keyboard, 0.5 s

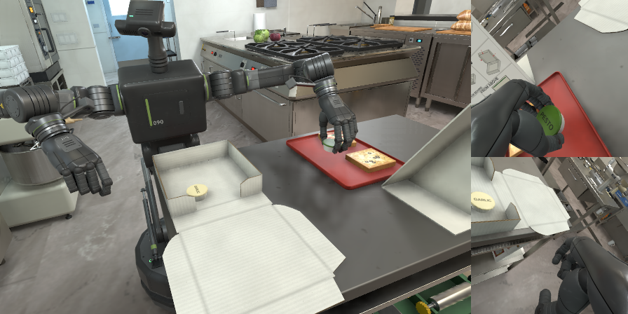R -318 339 520, 3 100 -6, 84 -6 -54, 27, tips 16 18 106, 16 76 107, 6 44 74, -10 40 66, -22 39 60. L 250 367 760, 0 100 0, -34 0 94, 40, tips 16 -19 124, 21 -74 125, 4 -74 126, -12 -68 122, -28 -70 109. Base. Camera 1279, -3 46 89, 100 6 0

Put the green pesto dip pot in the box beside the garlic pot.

L> a77 r31 s28 x15
